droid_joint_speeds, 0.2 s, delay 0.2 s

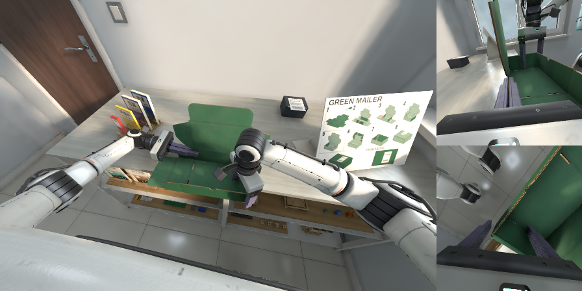R joints 57 15 -74 102 57 -103 139, 385 -24 803, 3 -3 -100, 86 51 1, 100. L joints 37 39 -44 52 137 -83 72, 500 180 832, 3 -98 -17, -100 -3 0, 2. Torso joints 349. Base. Head 11 49. Camera 146 15 1315, 64 13 -75, 19 -98 0

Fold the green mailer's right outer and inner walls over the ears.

[0.01, 0.04, -0.01, 0.02, 0.03, 0.02, -0.17, 0.22, 0.00, 0.00, 0.00, 0.00, 0.00, 0.00, 0.00, 1.00, 0.000, 0.000, 0.000, 0.00, 0.00, 0.00]
